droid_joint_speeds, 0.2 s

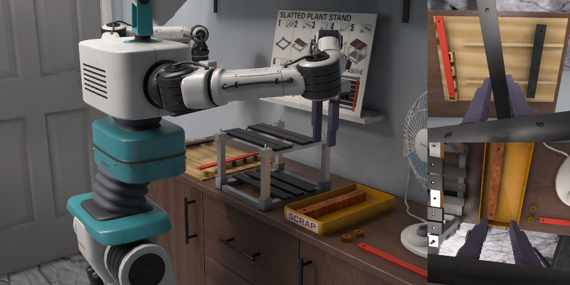R joints 100 51 -89 99 -82 98 -135, 466 -258 231, -1 1 -100, 7 -100 -1, 42. L joints 115 65 -114 88 -80 89 35, 477 425 207, 0 0 -100, -25 97 0, 29. Torso joints 387. Base. Camera -528 -1361 642, 49 83 -27, 86 -51 -2

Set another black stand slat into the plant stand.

[-0.01, 0.00, 0.00, 0.00, -0.01, -0.01, 0.00, 0.67, 0.24, -0.17, 0.13, 0.28, 0.16, 0.23, -0.23, 1.00, 0.004, 0.000, 0.000, 0.00]
